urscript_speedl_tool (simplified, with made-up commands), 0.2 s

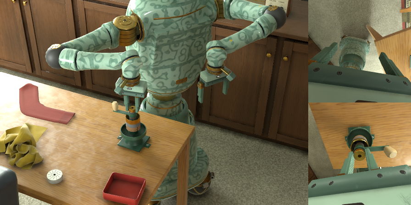R -93 1096 1475, 0 100 0, -96 0 27, 29. L 232 1129 1604, 0 100 1, -87 0 -49, 110. Camera 1268, -1 59 81, 100 1 0

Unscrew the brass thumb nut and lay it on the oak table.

right: speedl(in_tool([-0.004, -0.001, 0.000, 0.00, -0.02, -2.03]), a=5)
right: rq_move(216)
left: speedl(in_tool([0.000, 0.000, 0.000, 0.00, 0.00, 0.00]), a=5)
left: rq_move(0)
